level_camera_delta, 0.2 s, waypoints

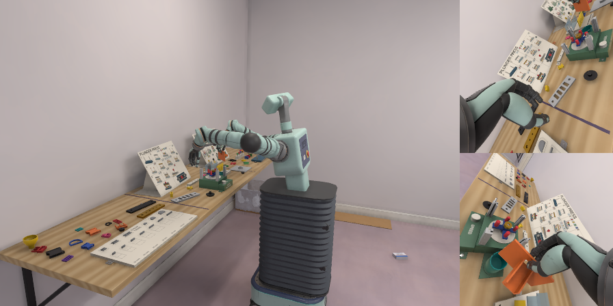R -54 480 2152, -1 100 -1, -88 -1 -47, 0, tips 13 34 104, 20 46 105, 5 46 105. L -182 436 1624, 0 100 0, 62 0 -78, 23, tips 12 -22 105, 20 -57 105, 6 -57 105. Base. Camera 687, 0 22 97, 100 -1 0

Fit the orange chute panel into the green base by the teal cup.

R494491479500482500500t501509497i499495498m500495498 L500500500500500500499t500500500m500500500
